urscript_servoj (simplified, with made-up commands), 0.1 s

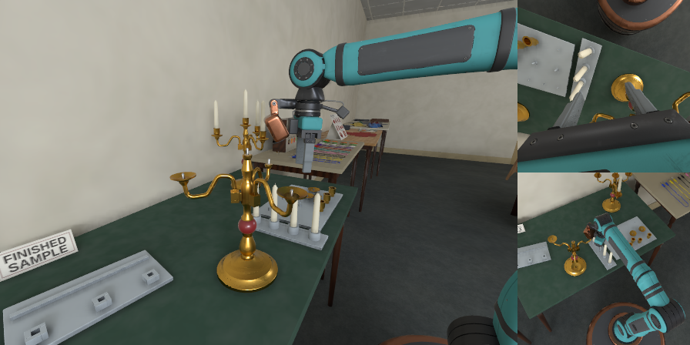R joints -20 -15 110 0 84 -36, 479 151 263, 2 0 -100, -83 56 -2, 75. Base. Camera 67 605 411, 77 -58 -28, -60 -80 1
servoj([-0.3498, -0.2650, 1.9151, -0.0052, 1.4656, -0.6292])
rq_move(82)
set_base([0.000, 0.000, 0.0000])

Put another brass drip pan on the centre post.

servoj([-0.2194, -0.2216, 1.9360, -0.0148, 1.4024, -0.7405])
set_base([0.000, 0.000, -0.0002])
